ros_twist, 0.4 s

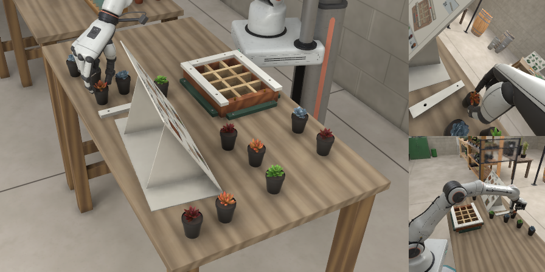R 710 459 71, 1 0 -100, 70 71 1, 27, tips 21 33 176, 21 101 178, 9 62 97, -14 57 86, -30 57 78. Base. Camera 580 1884 914, -11 -79 -60, -99 13 1

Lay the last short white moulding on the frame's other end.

twist: {linear: {x: 0.036, y: -0.035, z: 0.005}, angular: {x: 0.00, y: 0.00, z: 0.00}}
gripper: {position: 0.012}
thumb: {thumb_x: 0.000, thumb_y: 0.000, thumb_z: 0.000}
index: {index_x: 0.000, index_y: 0.000, index_z: 0.000}
middle: {middle_x: 0.000, middle_y: 0.000, middle_z: -0.003}
ring: {ring_x: -0.002, ring_y: 0.005, ring_z: -0.005}
little: {little_x: 0.000, little_y: 0.000, little_z: 0.000}
cmd_vel: {linear: {x: 0.000, y: 0.000}, angular: {z: 0.000}}
